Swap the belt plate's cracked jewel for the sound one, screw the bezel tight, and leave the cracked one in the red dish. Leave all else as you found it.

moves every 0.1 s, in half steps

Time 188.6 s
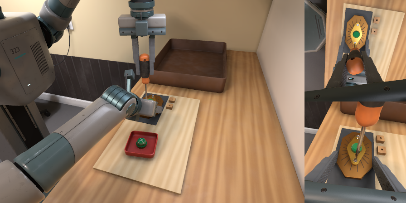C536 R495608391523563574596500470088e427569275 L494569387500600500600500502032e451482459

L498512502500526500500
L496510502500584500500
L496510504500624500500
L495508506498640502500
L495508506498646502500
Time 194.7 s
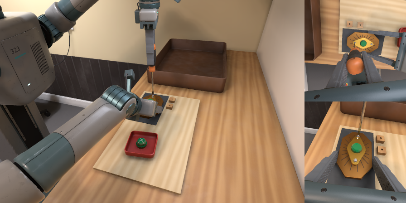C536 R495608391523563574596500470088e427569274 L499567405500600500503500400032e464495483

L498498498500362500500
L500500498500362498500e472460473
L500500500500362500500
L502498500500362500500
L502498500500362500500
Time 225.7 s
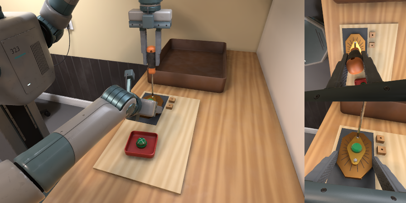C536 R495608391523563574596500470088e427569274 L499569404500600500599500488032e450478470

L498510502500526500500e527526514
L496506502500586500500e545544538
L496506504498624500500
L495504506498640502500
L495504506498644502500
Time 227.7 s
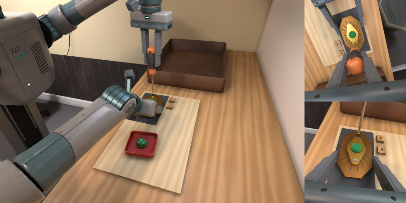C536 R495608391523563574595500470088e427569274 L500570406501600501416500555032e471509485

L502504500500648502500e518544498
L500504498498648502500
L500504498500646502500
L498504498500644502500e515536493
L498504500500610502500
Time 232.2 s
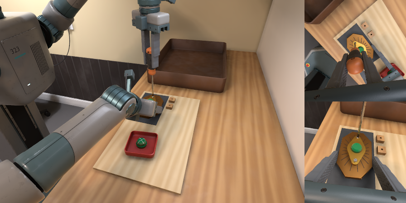C536 R495608391523563574595500470088e427569274 L498570404500600501559501419032e458487477

L495508508498648500500
L497508508498648502500e538554529
L499508508498648502500e536552525
L499508508498646502500
L501508506498646502500
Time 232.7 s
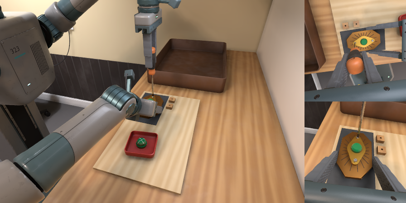C536 R495608391523563574595500470088e427569274 L498570405500600501460501408032e464496483

L501508506498648502500
L501508506500648502500
L502508504498646502500e525550510
L504508504498642502500e519538508
L504508504498640502500e516532505
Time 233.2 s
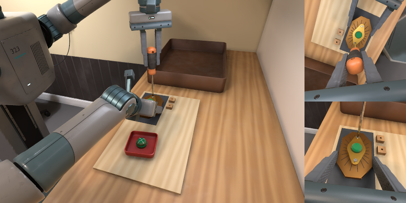C536 R495608391523563574595500470088e427569274 L499570406500600501401501487032e469504485

L504508502500640502500
L502508500500644502500
L502508500500646502500
L502508500500646502500
L502508500498630502500e516538499
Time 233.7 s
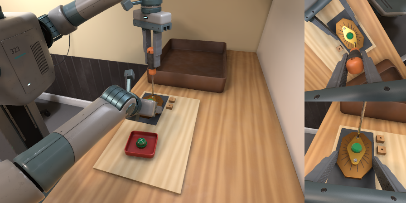C536 R495608391523563574595500470088e427569274 L500570405501600501436500577032e472511485

L500508500498606502500
L500508500500572502500
hold
L498508502500520500500
hold
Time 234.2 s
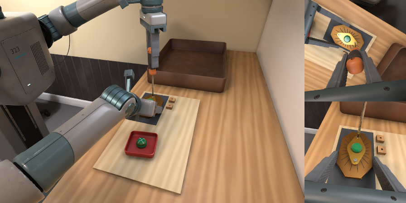C536 R495608391523563574595500470088e427569274 L500570405500600501468500595032e473513485

hold
hold
L500496504
L500484504500500502500
L498480504500470502500
R498500502500498500516 L495478506500436500500
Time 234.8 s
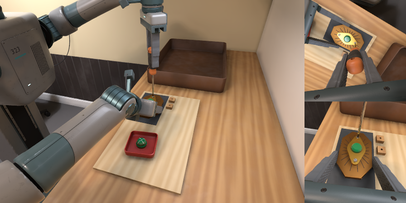C536 R495608391523563574595500470088e427569274 L501569405500600500465500594032e473513485

R496500502498500500500 L496482504500408500500
L496492504500396500500
L498494504498390500500e488472499
R498496502 L498492504498396500500
R495484493 L498484502496424502500
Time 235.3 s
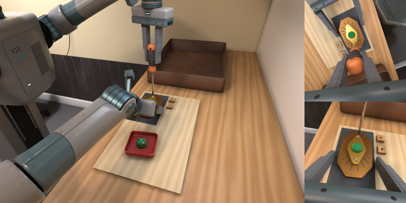C536 R495608391523563574595500470104e427569274 L500567406500600500412500548032e471507485

R492468481 L498476500490460503500
R489444467 L503478494479484506500
R486424457502500498500 L505488488469496509500
R484404454504500498500 L507496487461498513500
R486392457506500499492e468460475 L507500485457500514500
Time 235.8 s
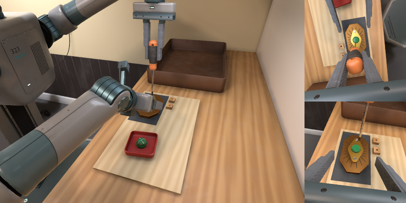C536 R493597384524562575595500470104e422564270 L501564404495599485405500531032e471510492

R491384465508500497500e476458482 L508498483454500516500
R501380470508500497483 L508498483452500516500
R514378477508500497500 L508496483452500516500
R526380482508500497484 L507496485455500514500
R531386489508500497500 L509494485455500514500
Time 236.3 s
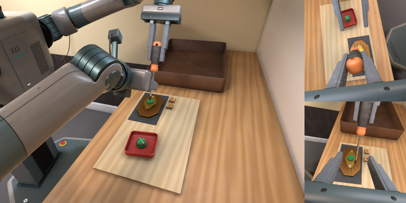C536 R494573378525558578595500470063e419556267 L503564400484587454405500531032e474523504

R533394491508500497494 L509494485455500514500
R527416492 L509494485452500516500
R520436496504500498500 L509494487454500516500
R510462499 L509492489455500514500
L509492489459500512500
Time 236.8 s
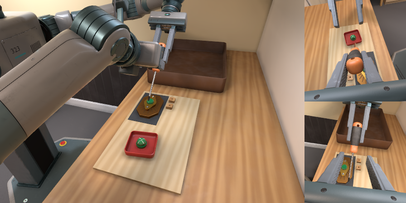C536 R500556376526554580595500470057e423551270 L505563396476566429405500532032e475540513

L507492491465498511500
L505494494473498510500
Le499528506
Re500498500 L500496500
hold
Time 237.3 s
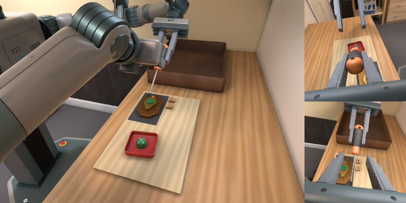C536 R500556376526554580595500469057e423551270 L507562395473551418405499531032e475549516

hold
hold
hold
R505508516500500500496
R509516531500500500491
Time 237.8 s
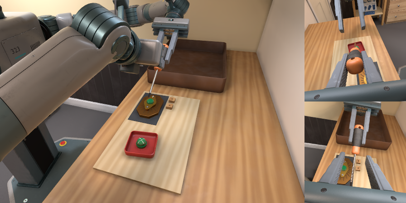C536 R500556377526554580595500469048e423550270 L507562395473551418405499531032e475549516

R514528549498500500500
R517534558498500500497
R517536560
R515532556498500500500
R510526543
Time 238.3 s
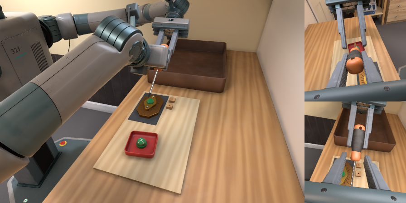C536 R504563388526555580595500470045e430552275 L507562395473551418405499531032e475549516

R507518533
hold
hold
hold
R498498502
R498498502500500500460
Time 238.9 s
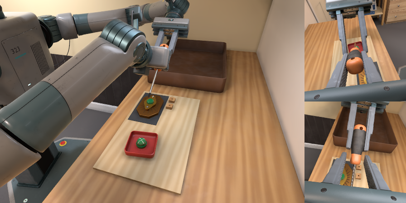C536 R505565391526555579595499470045e433553277 L507562395473551418405499531032e475549516

R498498502500500500460
R498498502500500500470
R498498502
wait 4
L498498500500500500524
hold
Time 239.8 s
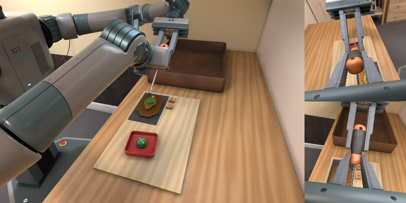C536 R505565391526555579595499470026e433553278 L507562395473551418405499531047e475549516

hold
hold
L499494510
L504484524
L512470547
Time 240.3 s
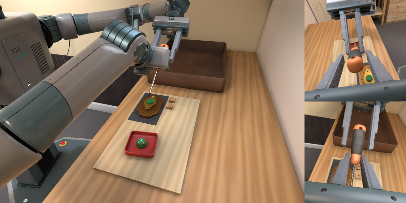C536 R505565391526555579595500470026e433553278 L507561397473551418405499531056e474549516

L520456570
L520448586502496498503
L515446596506490499500
R504506500496500502500 L502454589512480499506
R514520497490500503500 L489470573518472500500
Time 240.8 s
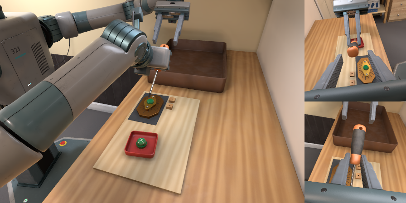C536 R506566391525556579595500470026e433553278 L510551414479554419403499524064e470544526

R531544493481500506500 L479482556522466498505
R551568487473500508500e541488540 L472492548524464498500e454444560
R566586484467500511500 L470494545524462498505e451440558
R574598481461502511500 L470494545524462498500
R576602479459502512500 L470494545522464498504
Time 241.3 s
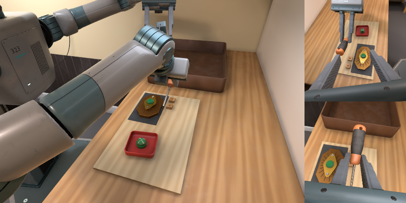C536 R518582388520573566595500470026e441550286 L505550424501568427400498497078e460532539

R578604479459502512500 L470492543522466500500
R568600480463502511500 L473494538520470500500
R549596486473502508500 L477494530516476499500
R527584490484502503500 L484496519512484499500
R510568495
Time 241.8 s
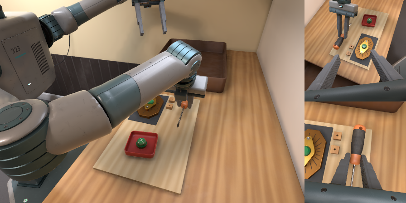C536 R529602385515586549595501469026e452551299 L501549431514576437402500479078e453523545

R502544496 L494498503502496500503
R498524498
L498498502500500500500
L498498500
R498498500
hold
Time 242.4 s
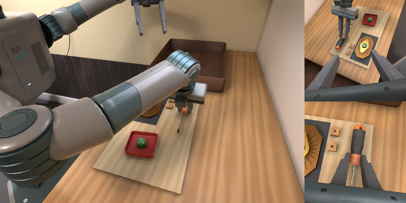C536 R529607385516586549595500469026e452554299 L501549431514576437403500478081e452523545

hold
hold
hold
hold
R498496500 L496498498
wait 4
R498502498
R498506498
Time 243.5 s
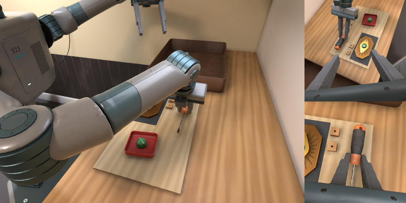C536 R529607385516586549595500469026e452554299 L501549431514576437402500478081e452522545

R498510498
R498510500
R498510500
R498510500
hold
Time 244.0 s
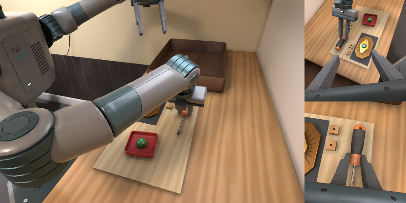C536 R529609385516586549595500469026e452556299 L501549431514576437402500478081e452522545

hold
hold
R498498500500500500520
hold
hold
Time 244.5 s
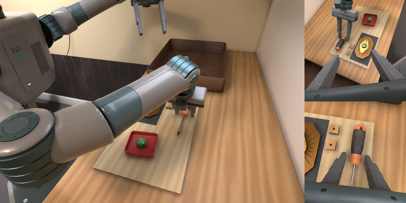C536 R529610385516586549595500469046e452556299 L501549431514576437402500478081e452522545

hold
R498496500
R498478500
R496456500500500500503
R490426499
R478402498500500500513e498446498
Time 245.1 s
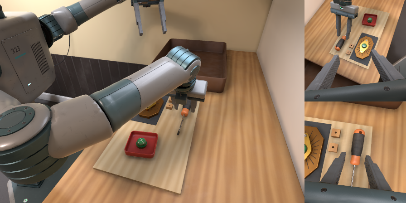C536 R529602385516586549595500469061e452553299 L501549431514576437402500478081e452523545

R452396494
R424402491500500500513
R407416486
R403426487500498500505 L498498498
R417440488
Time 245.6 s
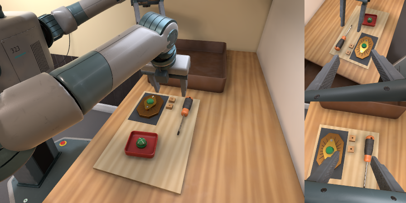C536 R513584383517586549595499469080e445543291 L500549431514576437402500478081e452522545

R434458492
R460474494500500502500
R480488498
hold
hold
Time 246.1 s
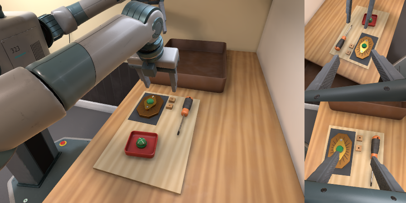C536 R507580382516586548595500469080e441540287 L501549431514576437402500478081e452522545

hold
hold
hold
hold
hold
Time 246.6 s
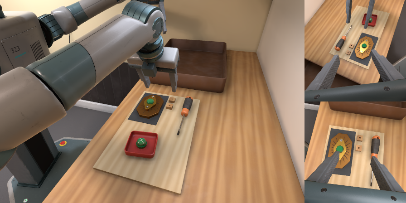C536 R507579382516586549595500469080e441540287 L501549431514576437402500478081e452522545

done
